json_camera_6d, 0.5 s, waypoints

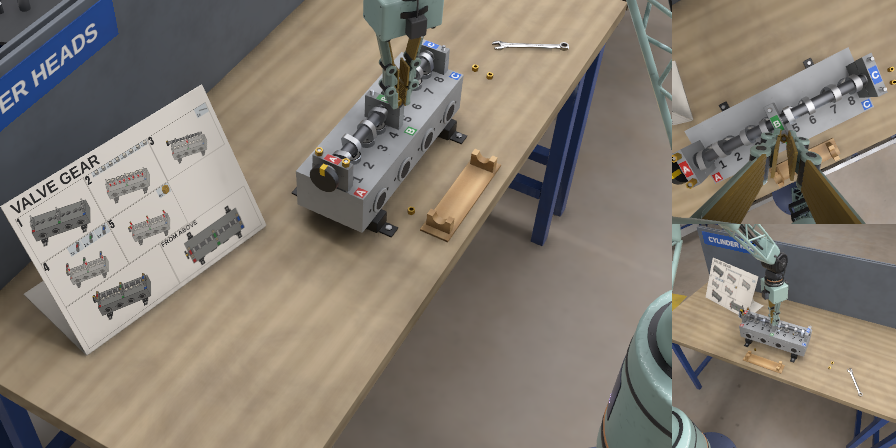R 117 -245 1891, 0 67 74, 91 -31 28, 11. Camera 1438, 0 -67 -74
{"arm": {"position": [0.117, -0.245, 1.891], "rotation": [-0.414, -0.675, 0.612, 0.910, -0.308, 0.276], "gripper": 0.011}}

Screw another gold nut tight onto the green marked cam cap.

{"arm": {"position": [0.117, -0.245, 1.891], "rotation": [0.383, -0.685, 0.620, 0.924, 0.282, -0.259], "gripper": 0.000}}
